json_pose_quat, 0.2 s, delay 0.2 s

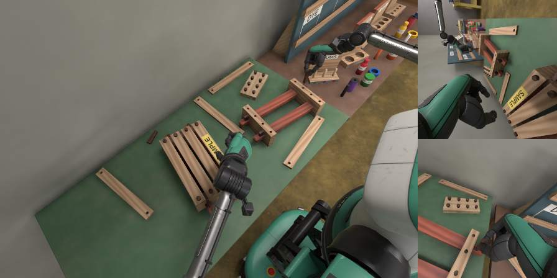R 512 -452 139, -2 27 -96, 98 -19 -8, 0, tips 15 35 125, 16 56 126, 6 45 66, -10 42 59, -22 41 53. L 459 95 223, 74 -2 -67, 10 99 9, 20, tips 15 -23 124, 16 -71 126, 6 -44 74, -10 -40 66, -21 -39 59. Base. Camera 227 330 828, 42 -32 -85, -68 -73 -6
{"right": {"position": [0.512, -0.452, 0.139], "rotation": [0.113, -0.767, -0.627, -0.077], "gripper": 0.000, "thumb": [0.015, 0.035, 0.125], "index": [0.016, 0.056, 0.126], "middle": [0.006, 0.045, 0.066], "ring": [-0.010, 0.042, 0.059], "little": [-0.022, 0.041, 0.053]}, "left": {"position": [0.459, 0.095, 0.223], "rotation": [0.405, 0.066, 0.912, 0.020], "gripper": 0.020, "thumb": [0.015, -0.023, 0.124], "index": [0.016, -0.071, 0.126], "middle": [0.006, -0.044, 0.074], "ring": [-0.010, -0.040, 0.066], "little": [-0.021, -0.039, 0.059]}, "base": [0.000, 0.000, 0.000]}

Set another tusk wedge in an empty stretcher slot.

{"right": {"position": [0.513, -0.450, 0.120], "rotation": [0.110, -0.768, -0.627, -0.078], "thumb": [0.016, 0.041, 0.123], "index": [0.017, 0.049, 0.124], "ring": [-0.010, 0.042, 0.058], "little": [-0.021, 0.041, 0.054]}, "left": {"index": [0.015, -0.071, 0.125], "ring": [-0.010, -0.040, 0.065], "little": [-0.022, -0.039, 0.060]}}
